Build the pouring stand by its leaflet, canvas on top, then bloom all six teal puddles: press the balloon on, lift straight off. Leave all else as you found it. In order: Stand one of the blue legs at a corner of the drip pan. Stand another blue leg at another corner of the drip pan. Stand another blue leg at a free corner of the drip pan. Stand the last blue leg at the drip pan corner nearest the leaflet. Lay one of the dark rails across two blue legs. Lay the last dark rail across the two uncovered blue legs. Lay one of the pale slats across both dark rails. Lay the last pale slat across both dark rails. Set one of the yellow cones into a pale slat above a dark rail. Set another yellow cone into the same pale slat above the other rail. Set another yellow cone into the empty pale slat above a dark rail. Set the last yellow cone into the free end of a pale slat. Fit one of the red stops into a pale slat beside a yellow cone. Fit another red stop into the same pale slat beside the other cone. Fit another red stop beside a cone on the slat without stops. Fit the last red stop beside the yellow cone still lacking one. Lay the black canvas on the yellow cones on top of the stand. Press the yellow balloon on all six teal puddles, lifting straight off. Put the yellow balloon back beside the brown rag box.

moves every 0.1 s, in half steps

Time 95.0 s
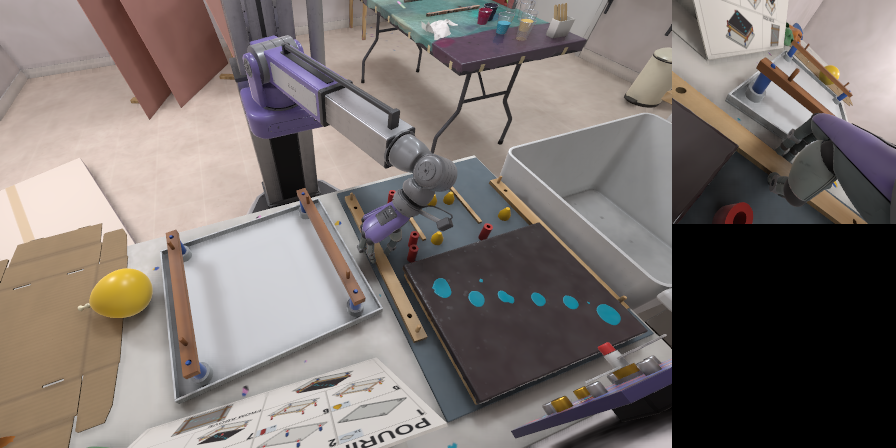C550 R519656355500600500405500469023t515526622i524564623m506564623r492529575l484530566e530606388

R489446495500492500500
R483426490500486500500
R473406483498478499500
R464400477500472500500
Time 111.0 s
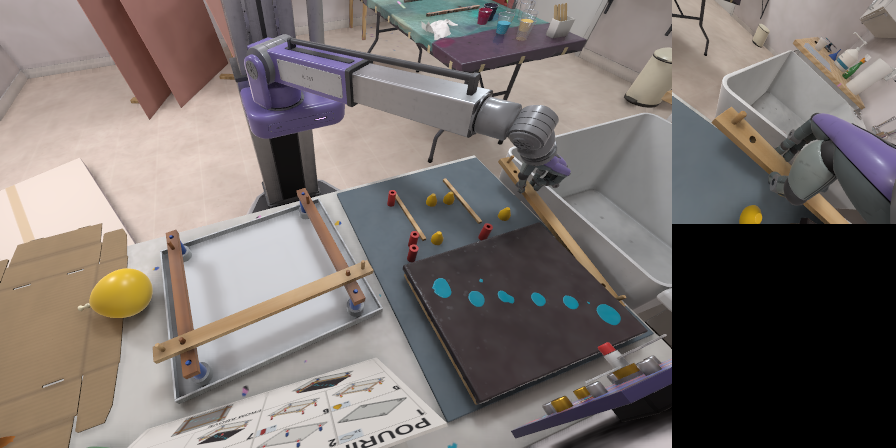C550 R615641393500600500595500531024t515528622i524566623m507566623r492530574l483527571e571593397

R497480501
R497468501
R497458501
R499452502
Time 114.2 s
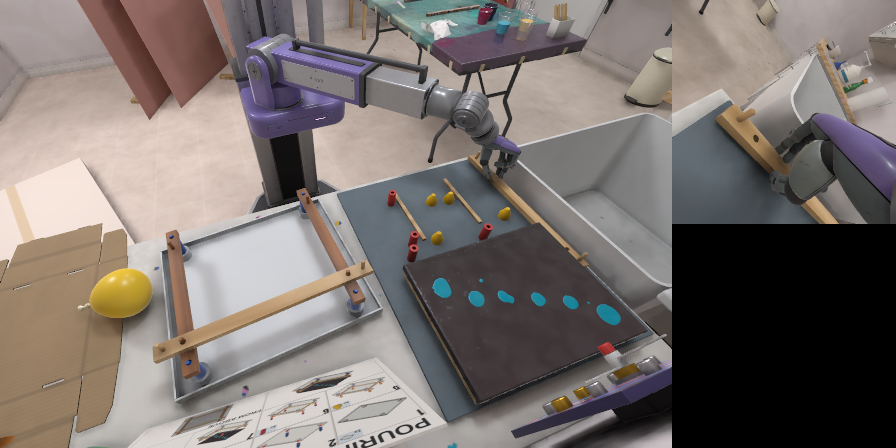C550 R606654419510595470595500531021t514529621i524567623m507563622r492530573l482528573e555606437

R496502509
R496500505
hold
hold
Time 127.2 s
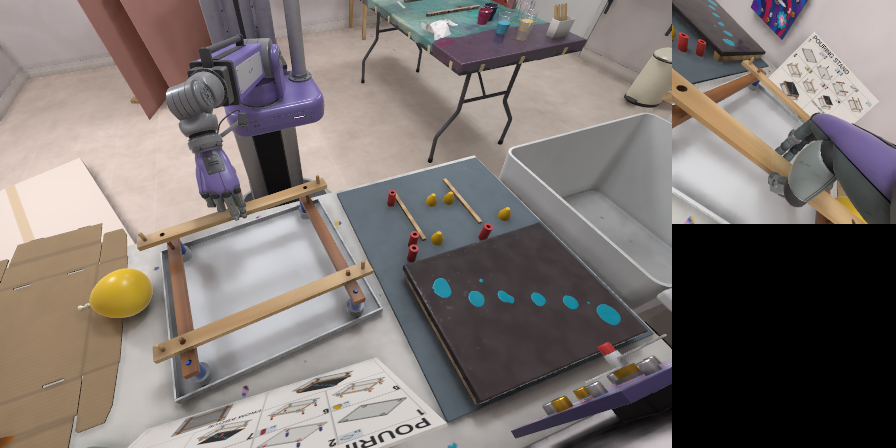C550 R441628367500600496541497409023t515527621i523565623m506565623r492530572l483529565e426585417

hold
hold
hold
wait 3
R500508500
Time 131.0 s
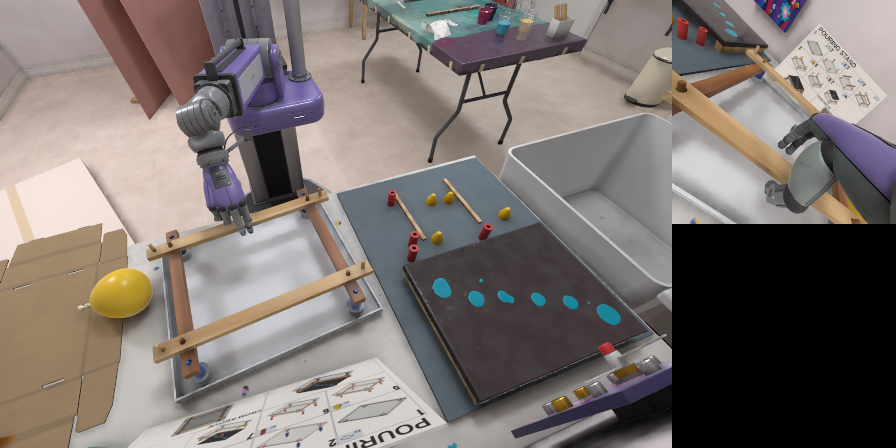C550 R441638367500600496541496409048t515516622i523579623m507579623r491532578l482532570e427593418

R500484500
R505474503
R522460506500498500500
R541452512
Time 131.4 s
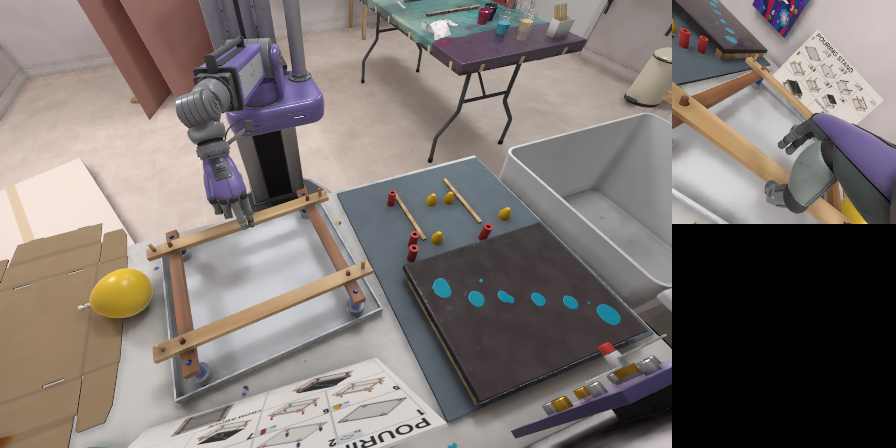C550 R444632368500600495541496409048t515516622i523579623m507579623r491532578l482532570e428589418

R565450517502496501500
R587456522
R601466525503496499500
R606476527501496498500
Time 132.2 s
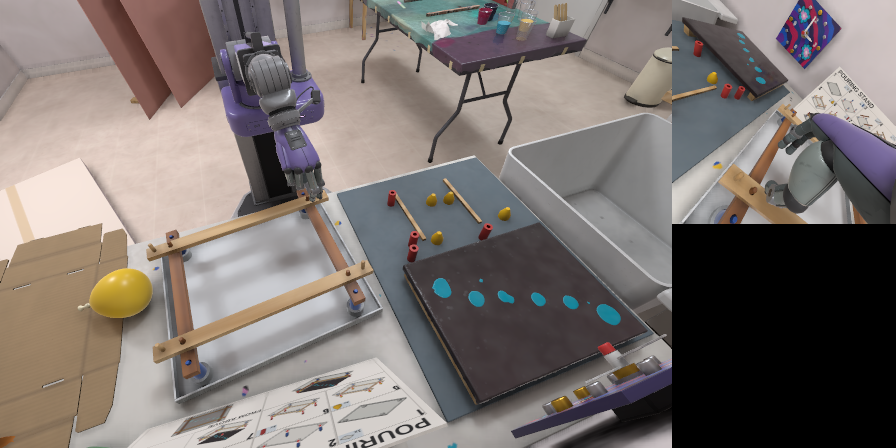C550 R483623379500600497546498411048t515516622i523579623m507579623r491532578l482532570e457580425

R609506526
R608506528501496498500
R608508528501496498500
R608508528503494499500
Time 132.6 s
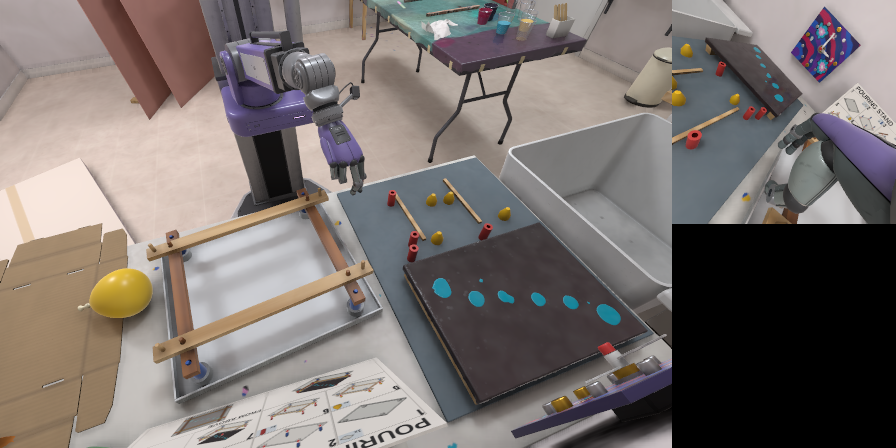C550 R505625384500600498549498413048t515516622i523579623m507579623r491532578l482532570e474581429

R608510528503494499500
R608510528
R606514527501496498500
R606518527501494498500
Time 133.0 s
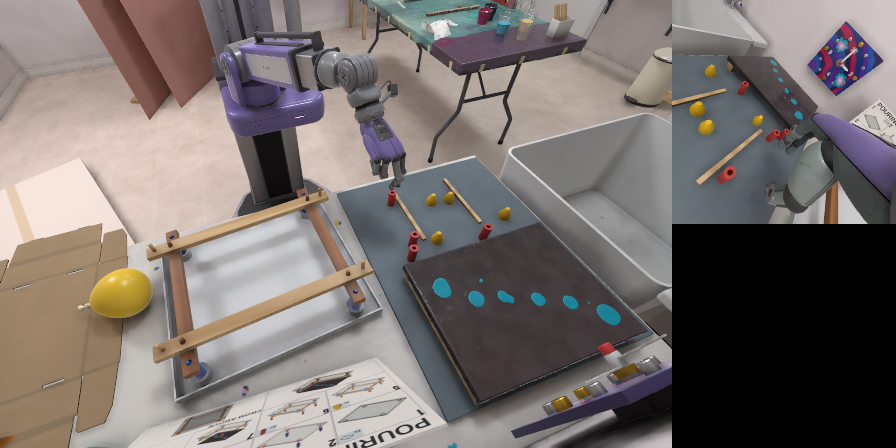C550 R525627389499600499551499414048t515516622i523579623m507579623r491532578l482532570e493583431

R605524526501494498500
R603528525501496498500
R598538525501496498500
R593544523501496498500
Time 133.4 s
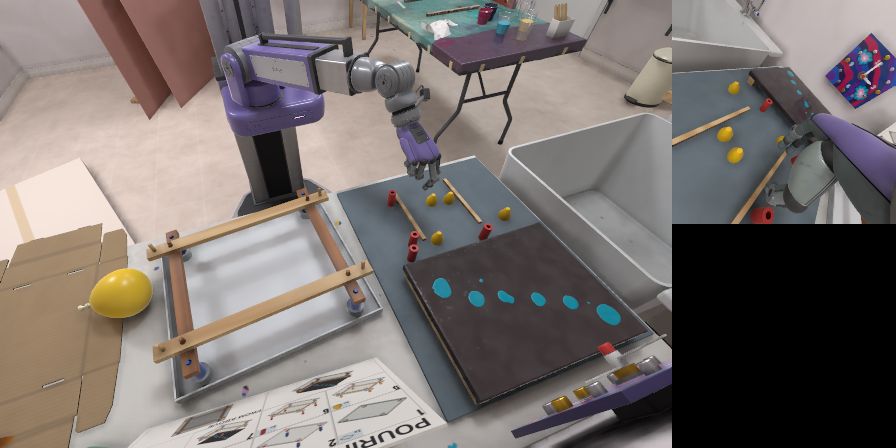C550 R548634396499600499554500416048t515516622i523579623m507579623r491532578l482532570e510587434

R577548520501496498500
R557548515
R531540510
R515528505
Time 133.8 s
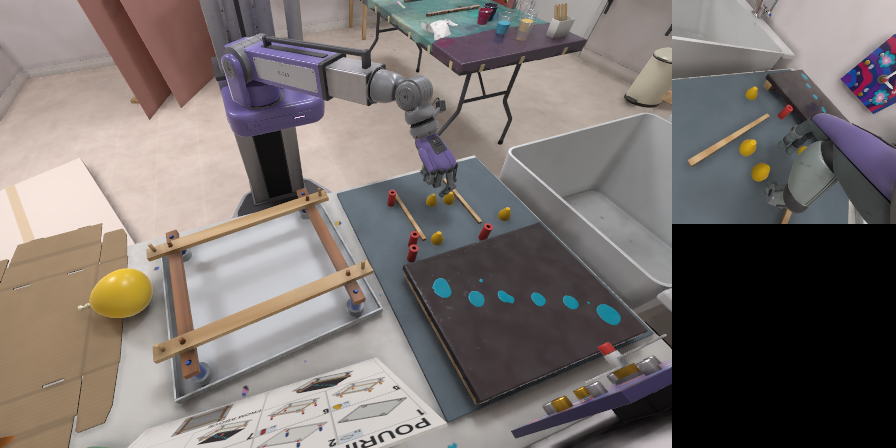C550 R559644399500600500555500417048t515516622i523579623m507579623r491532578l482532570e521595436

R504512502
hold
R497498501
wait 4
R496498500
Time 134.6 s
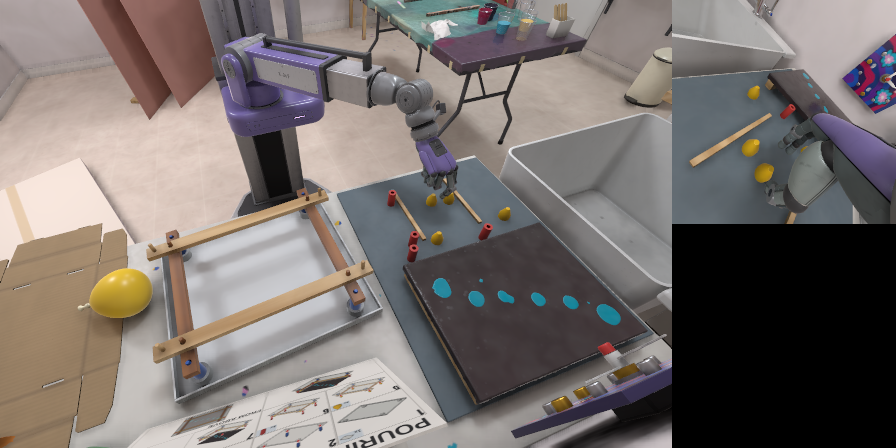C550 R559645399500600500555500417048t515516622i523579623m507579623r491532578l482532570e521597436

hold
hold
hold
R498512499t500501500i500498500m500498500
R498528499500498500500t500504500i500495500m500495500
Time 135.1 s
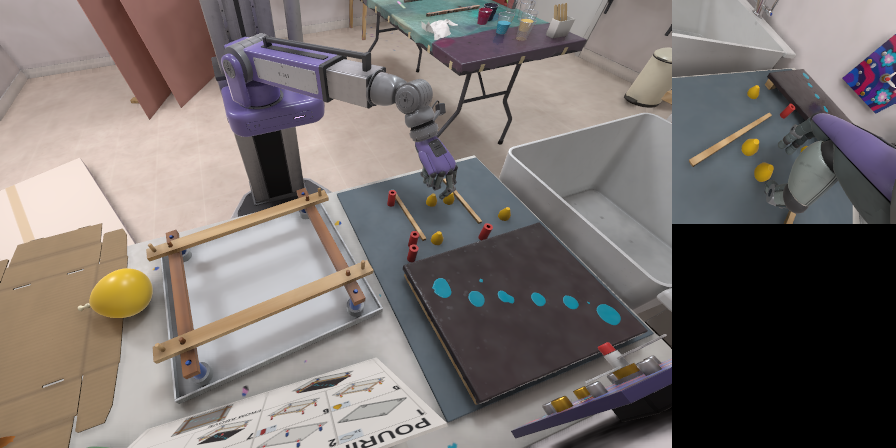C550 R559645399500600500555500417048t515516622i523579623m507579623r491532578l482532570e521597436

R498540499t500508500i500492500m500492500
R499540502t500510500i500490500m500490500
R499532502t500509500i500489500m500489500
R497524501t500509500i500495500m500495500
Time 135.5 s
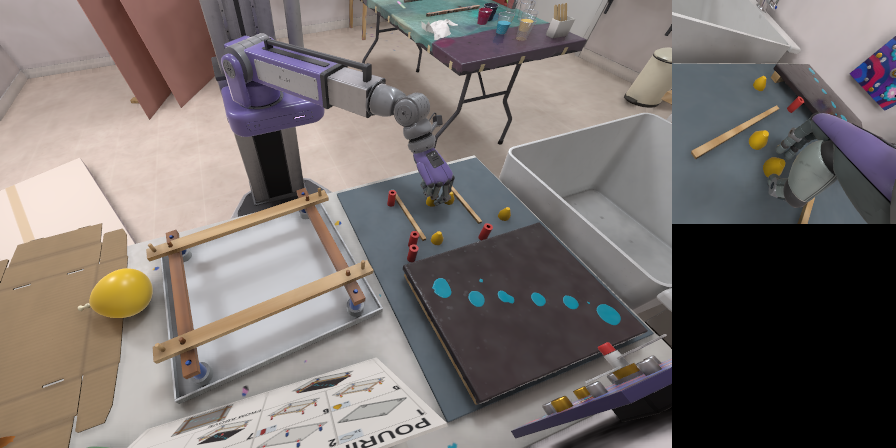C550 R559653399500600500556500417027t515526622i523567623m507567623r491532578l482532570e521604436

R497514501t500504500i500495499m500495500
R497508501t500499500
Rt501504498i500495499m500496498r500499499l501500500
Rt501509497m499495498r500499496l501500497
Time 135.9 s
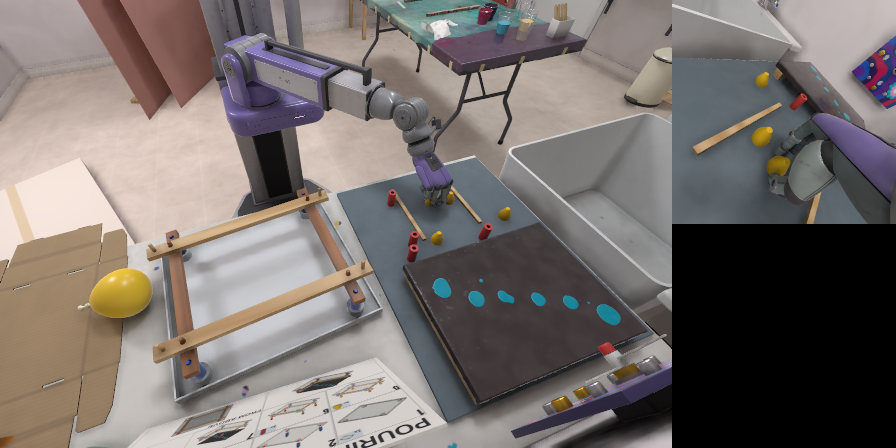C550 R559656399500600500556500417022t515527622i524563622m507564623r491531578l482532570e521606436

Rt501512497i499496500l501499496
R498496499t501512497r500499496l501499496
R496488498t501513496i499494499m500494498r500499496l501499496
R492476498t501514496i499492498m500492497r500499496l501500496
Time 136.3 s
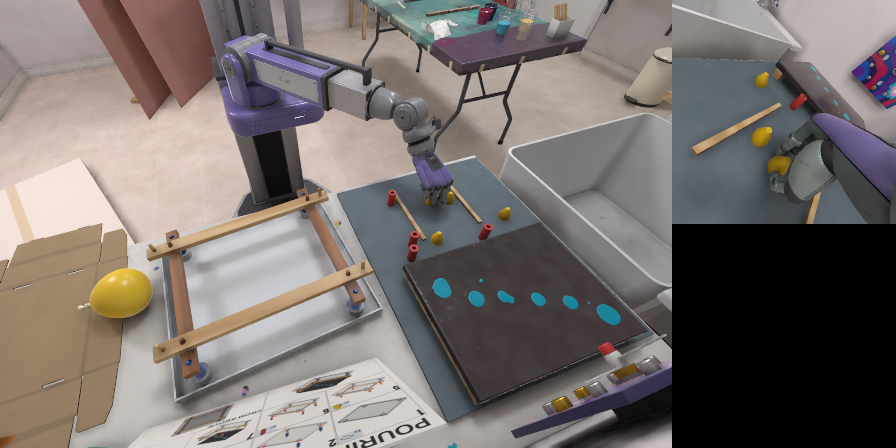C550 R559655398500600500556500417020t515529621i524563623m506564623r492530574l483531565e521605436

R478460499500496500500t501515495i499492498m500491497r500499496l501500497
R460446495500492500500t501516495i499491498m500490497r500499496l501500497
R436440490500488500500t502518494m500490496r500499496l501500497
R417444488500486500500
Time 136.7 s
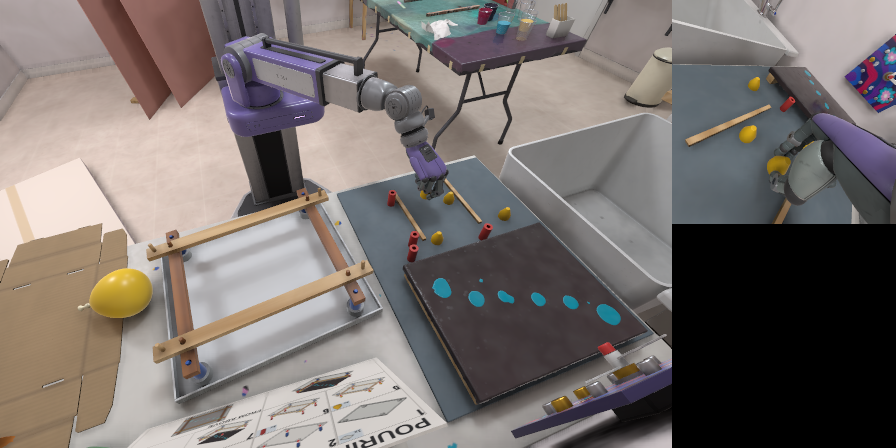C550 R554647398500600500559500419019t515529621i524562623m506564623r492529570l483530561e514598435

R403452486502484501500r500499496l501500497
R399456484500482500500
R396460483500482500500r500500496l500501498
R395462485500482500500
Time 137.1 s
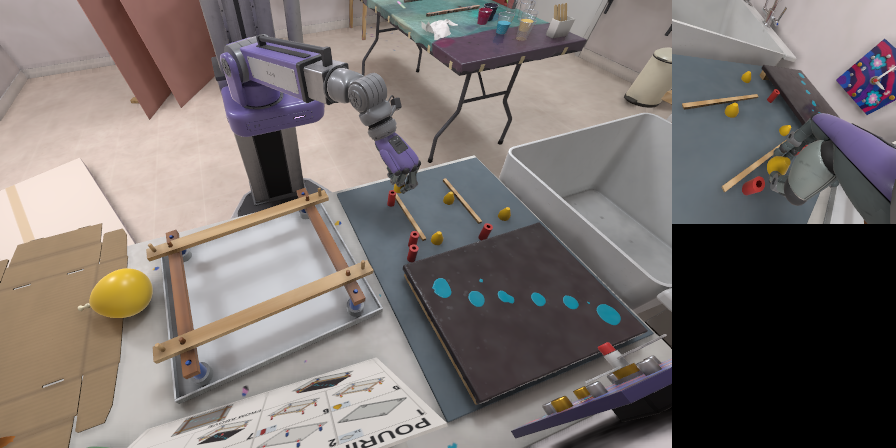C550 R535638394500600499568500426019t515529622i524561623m506563623r492528566l484530558e495591431

R393464484502480501500
R393464484500480500500
R394464482500482500500
R393466484499482502500
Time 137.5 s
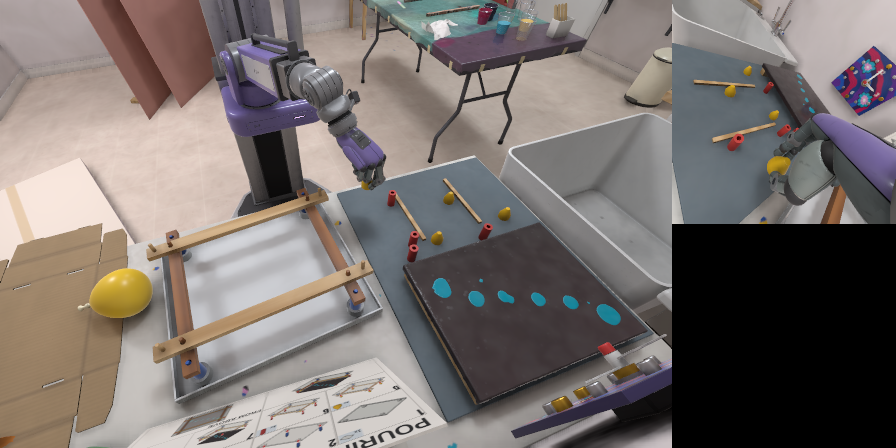C550 R511630390501600500578499437019t515529622i524561623m506563623r492528565l483531557e475586426

R393468484501482503500
R391470483502480501500
R394478482500480500500
R399486484500482500500
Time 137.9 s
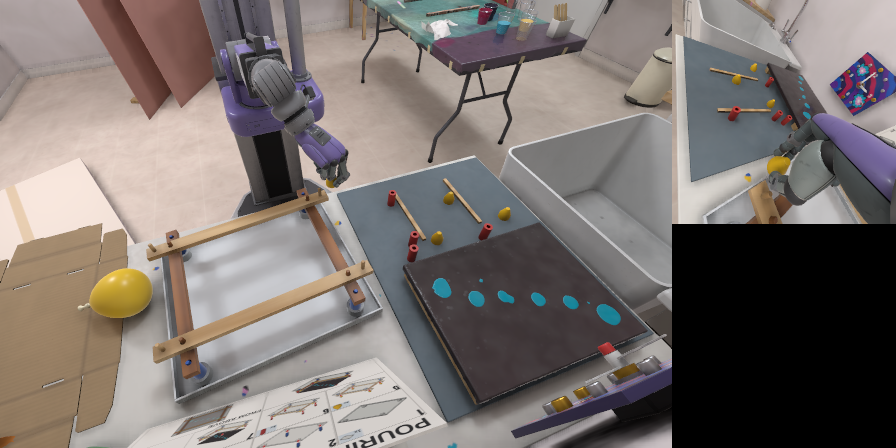C550 R490624386501600500586499449019t515529622i524561623m506563623r492528565l483531557e457581421

R415504487501486503500
R436518490501490503500
R463528494502494501500
R484524497
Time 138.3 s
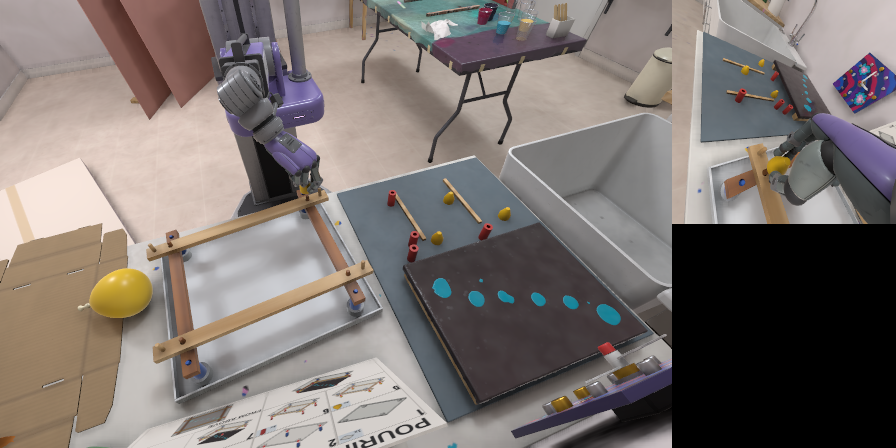C550 R477627384500600500590500455019t515529622i524561623m506563623r492528565l483531557e446583417

R496514498
R500504500499500502500
hold
R499498502
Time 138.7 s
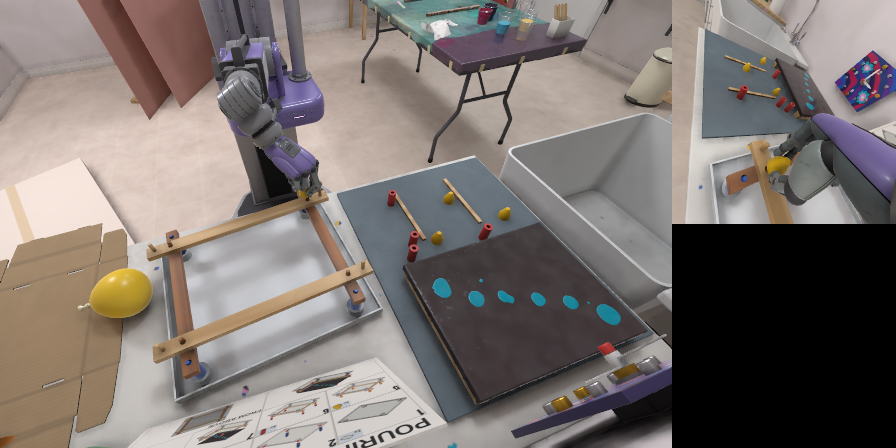C550 R477629384500600500590500456019t515529622i524561623m506563623r492528565l483531557e446585417

hold
hold
hold
hold
R499500502
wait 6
R503502499501500498500
R504508500502500496500
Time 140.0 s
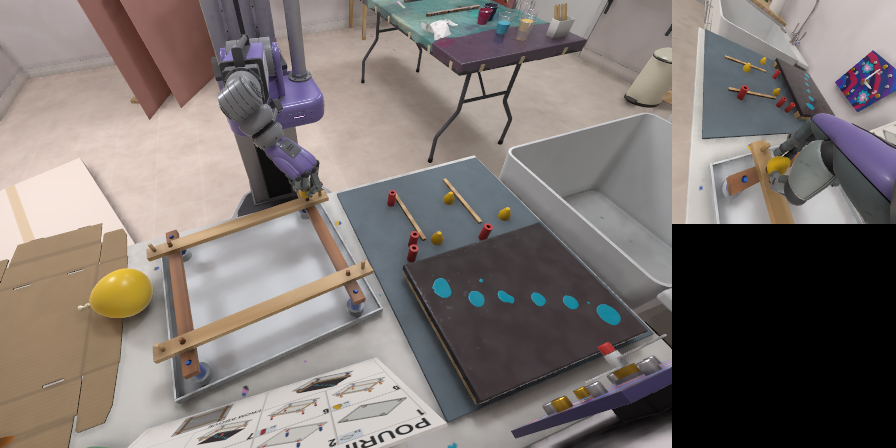C550 R477630384500600500590500456019t515529622i524561623m506563623r492528565l483531557e446585417

R504518500502500496500
R499524502
R497522501
R497516501
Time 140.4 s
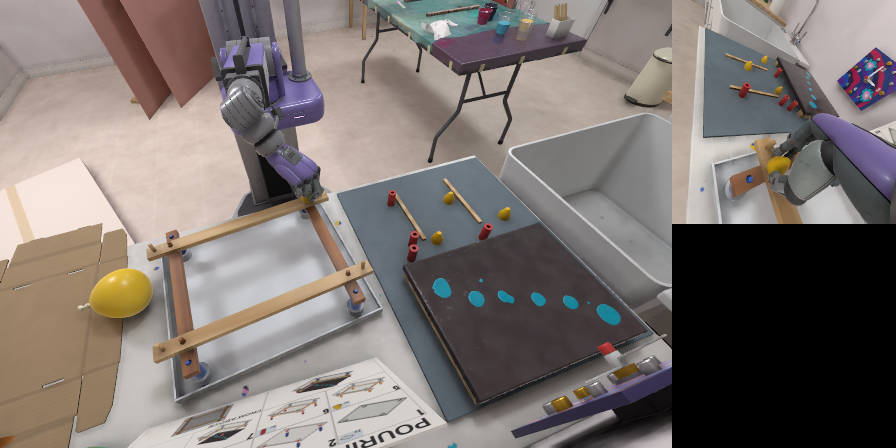C550 R478634384502600501590499456019t515529622i524561623m506563623r492528565l483531557e446589417

R500508500
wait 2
Rt502514496i498494499m500493498
Rt501505499i499498500m500498499
Rt500499500i500501500m500501500r500500501
Rr500500501
Ri500501500m500501500r500500499
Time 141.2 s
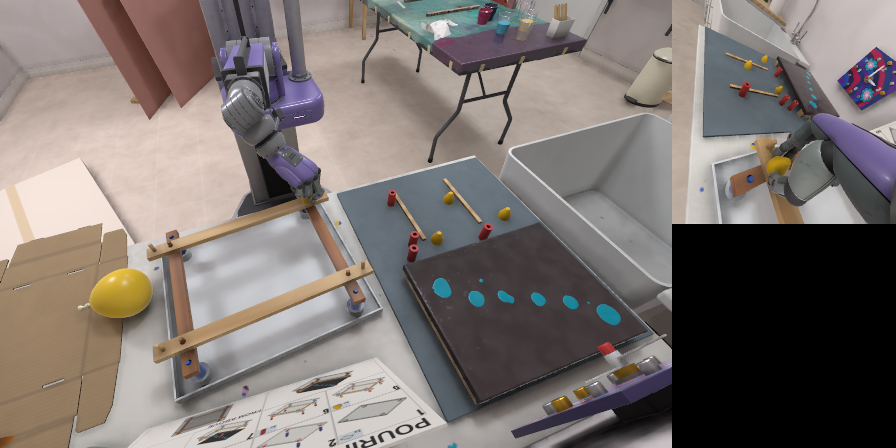C550 R478635384502600501590499456022t515527622i524563623m507565623r492528565l483531557e446589417

Rt500499500i500501500m500501500r500500499
Rt500497500i500503500m500503500
Rt500493500i500509500m500507500r500500503l500499504
Rt500491500i500512500m500510500r499501506l500500504
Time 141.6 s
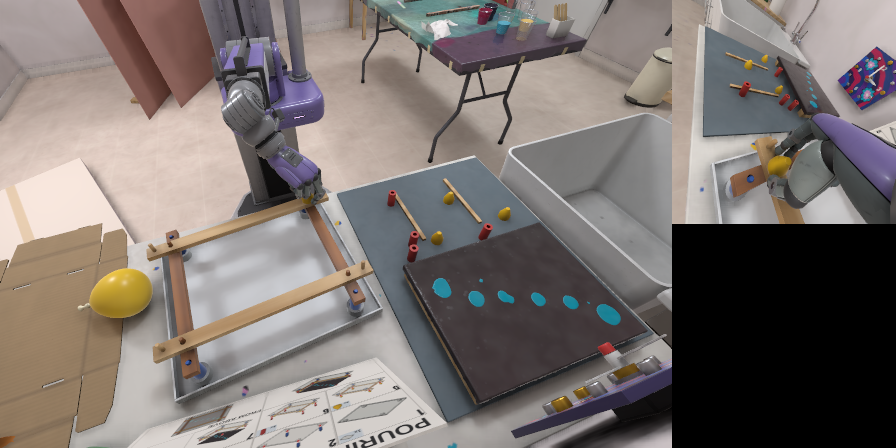C550 R478635384502600501590499456029t515523622i524566623m507568623r492528566l483531557e446590417

Rt500490500i500513500m500511500l500500509
Rt500494500l500500505
Rt500498500r500501503l500500506
Rt500501500r500501503l500500505
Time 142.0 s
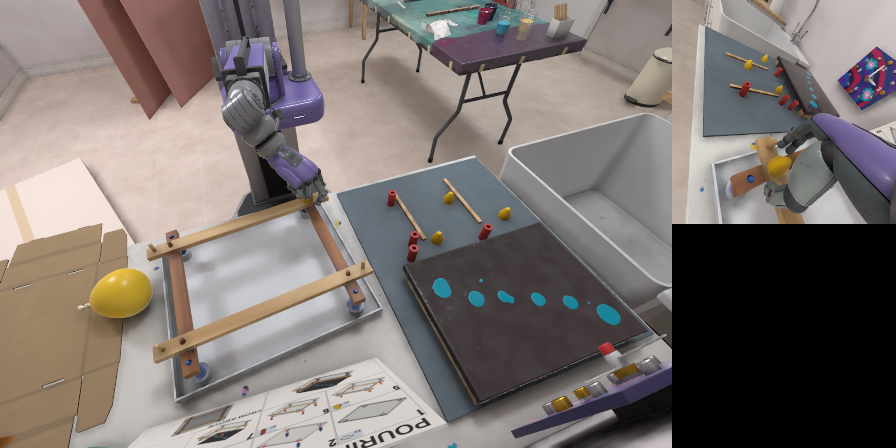C550 R478635384502600501590499456049t515515622i524579623m507579623r491530573l482531564e446590417

Rr500501503
R497496501r500501503
Rr500501502l500501502
R499496502
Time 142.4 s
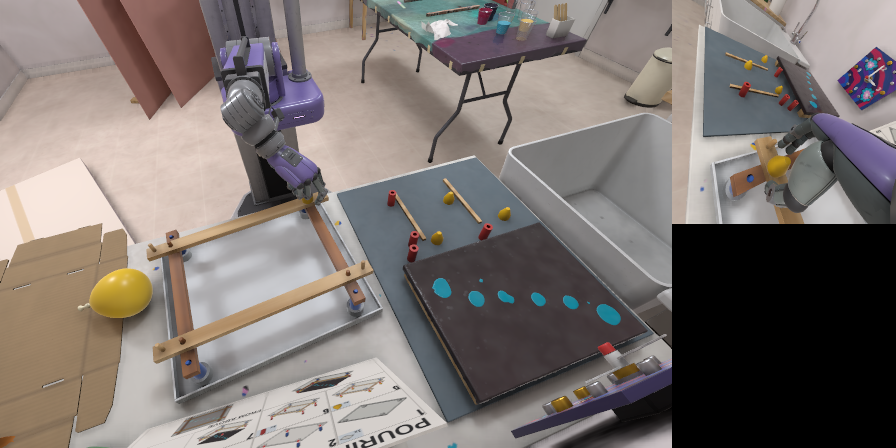C550 R478634384502600501590499456048t515516622i524579623m507579623r492531577l482531569e446589417

R500494500r500500501l500501502
R500490500
R500482500l500501502
R504472502l500501501
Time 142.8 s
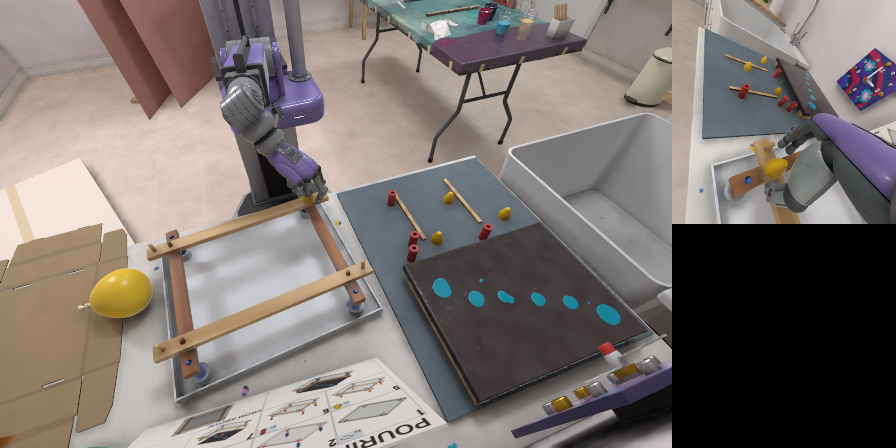C550 R478632384501600501590499456048t515516622i524579623m507579623r492531578l482532570e446588416

R518460504500504500500
R539456507500508500500
R569464512500514500500
R594478517500520500500
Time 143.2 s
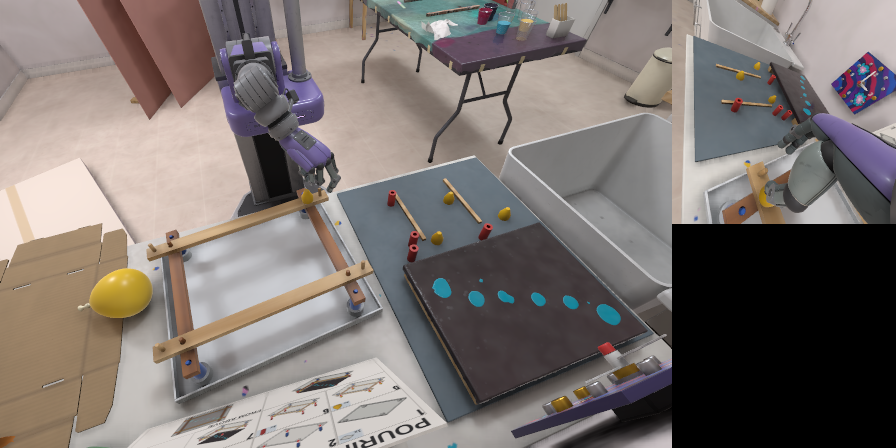C550 R488625385501600501586499450048t515516622i524579623m507579623r492531578l482532570e453582418

R609494517500522500500
R615506518498524499500
R615514518498524499500
R616516520498524499500
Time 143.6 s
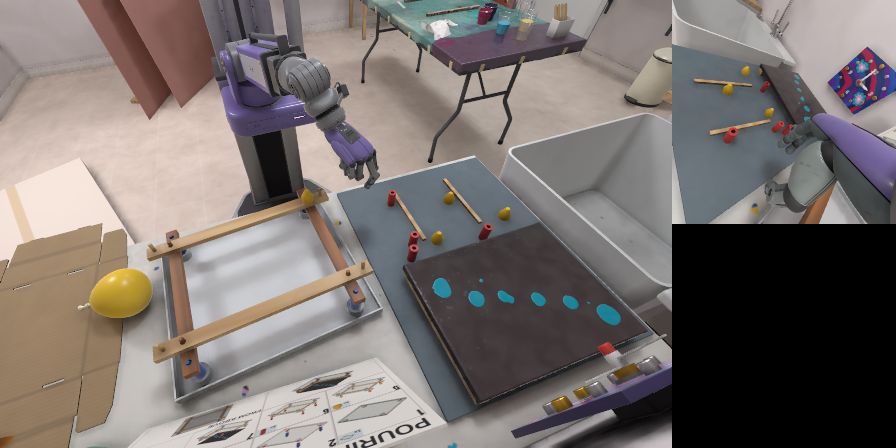C550 R508626389501600500578500437048t515516622i524579623m507579623r492531578l482532570e473582425

R616518520498524499500
R614520520498524499500
R615520518500524500500
R615518518501524498500
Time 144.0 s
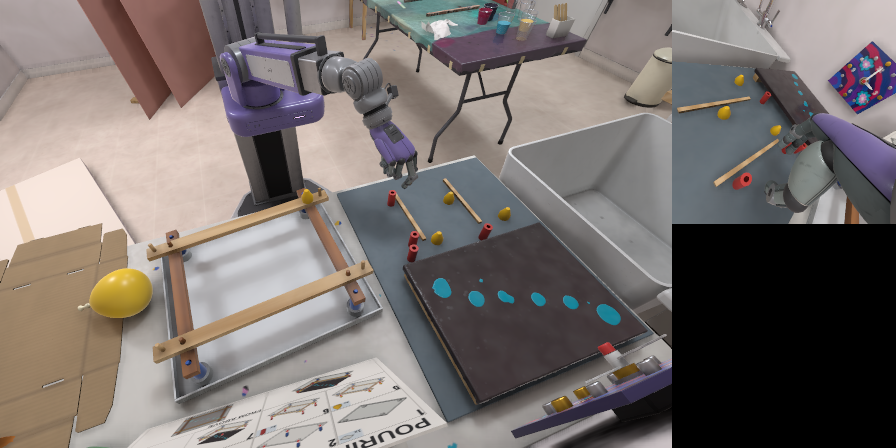C550 R534630393500600500565500424048t515516622i524579623m507579623r492531578l482532570e495585431

R615520518501524498500
R614522520498522499500
R612526519498522499500
R608530519498522499500
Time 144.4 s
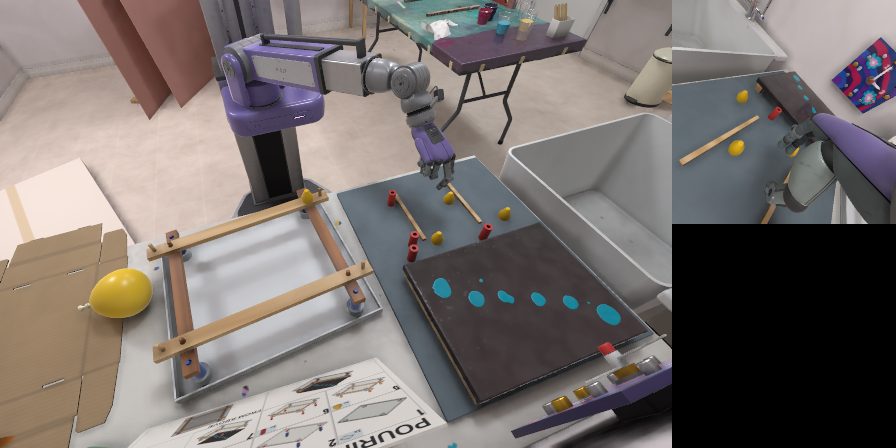C550 R558636398500600500552500415048t515516622i524579623m507579623r492531578l482532570e518589435

R590536515500520500500
R569540512500516500500
R541534506
R521526503
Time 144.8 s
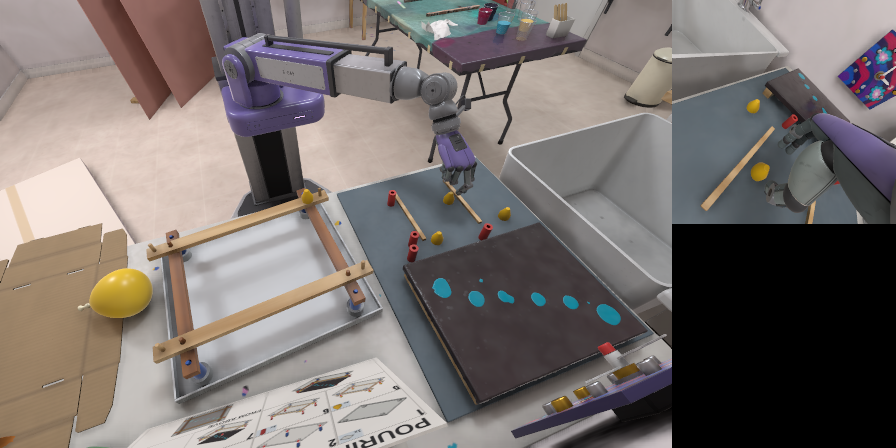C550 R570643400499600500544500410048t515516622i524579623m507579623r492531578l482532570e534595438

R504514502
hold
hold
R498496499500502500500
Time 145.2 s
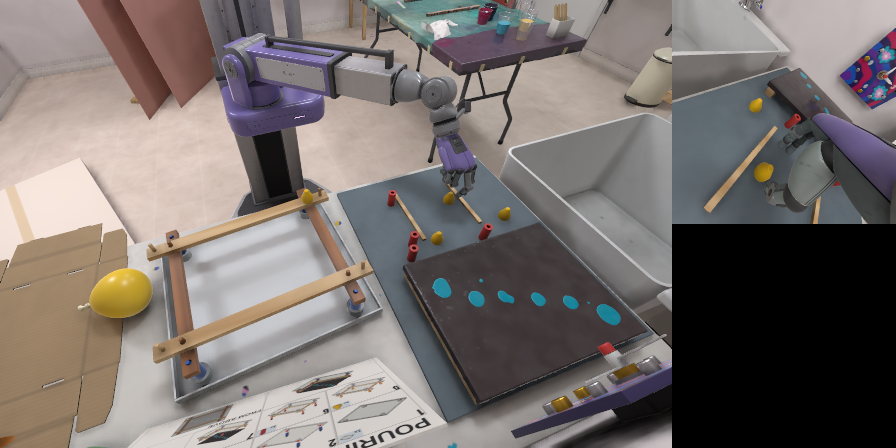C550 R571645400500600500544500410048t515516622i524579623m507579623r492531578l482532570e535597438

hold
hold
hold
R499514502t500503500i500497500m500496500
R499530502t500506500i500493500m500493500
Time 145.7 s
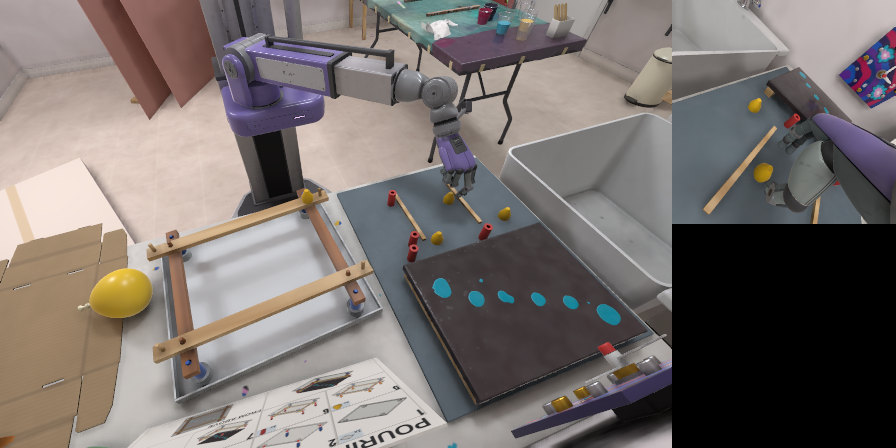C550 R571645400499600500543500410047t515517622i524579623m507578623r492531578l482532570e535597438

R499540502t500509500i500490500m500490500
R497538501501500498500t500509500i500489500m500490500
R497534501t500509500m500490500
R497524501t500509500i500494500m500495500
